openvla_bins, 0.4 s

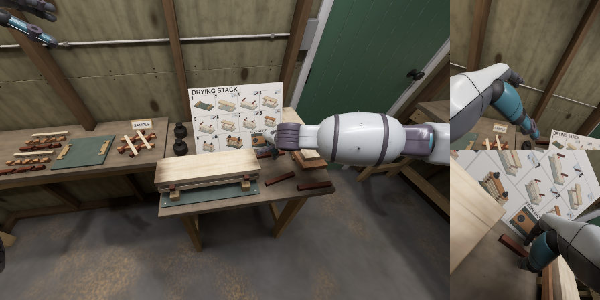R 218 8 782, 25 59 77, -17 -76 63, 20, tips 22 30 154, 23 86 154, 9 54 93. L -419 -297 397, 68 -2 73, 45 80 -40, 119, tips 21 14 152, 30 -130 154, 6 -130 154. Base. Camera 1465, 0 -69 -72

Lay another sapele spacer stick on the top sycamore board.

127 125 130 128 128 128 43 128 128 128 128 128 128 128 128 128 128 128 128 128 128 128 255 128 128 128 128 128 128 128 128 128 128 128 128
